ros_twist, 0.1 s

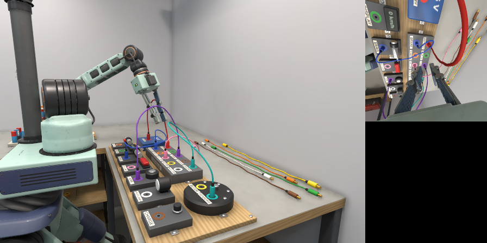R 353 144 173, 30 -32 -90, 90 42 14, 26. Base. Camera 86 -691 309, 40 90 -17, 92 -40 1

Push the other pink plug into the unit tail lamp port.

twist: {linear: {x: 0.258, y: 0.055, z: -0.022}, angular: {x: 1.56, y: -0.03, z: -0.51}}
gripper: {position: 0.026}
cmd_vel: {linear: {x: 0.000, y: 0.000}, angular: {z: 0.00}}
